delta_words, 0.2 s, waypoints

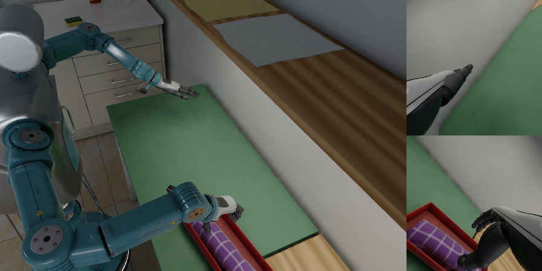R 57 758 462, 1 100 -1, 85 0 53, 66, tips 15 6 124, 21 87 125, 4 87 125. L -113 836 1126, 20 98 2, -98 20 -9, 30, tips 56 -104 74, 27 -144 97, 4 -154 102. Base. Camera 938, 1 68 74, 100 -1 0

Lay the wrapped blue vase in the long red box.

R left 1 up 4 tipaway 0 open 1t500500500i500501500m500500500 L right 0 open 1t500500500i500500500m500500500 B500500500
